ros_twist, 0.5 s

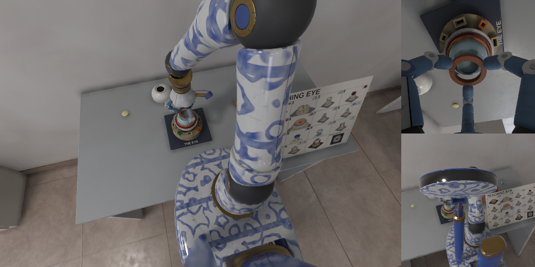R 403 90 136, 0 0 -100, -67 74 0, 48, tips 0 -33 136, 28 16 135, -28 16 134. Base. Head -15 64. Camera 0 135 762, 42 -11 -90, -26 -97 0

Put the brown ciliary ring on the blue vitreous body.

twist: {linear: {x: 0.000, y: 0.002, z: -0.021}, angular: {x: 0.00, y: 0.00, z: 0.00}}
gripper: {position: 0.034}
thumb: {thumb_x: 0.000, thumb_y: 0.000, thumb_z: 0.000}
index: {index_x: 0.000, index_y: 0.000, index_z: 0.000}
middle: {middle_x: 0.000, middle_y: 0.000, middle_z: 0.000}
cmd_vel: {linear: {x: 0.000, y: 0.000}, angular: {z: 0.000}}
head: {pan: 0.00, tilt: 0.00}
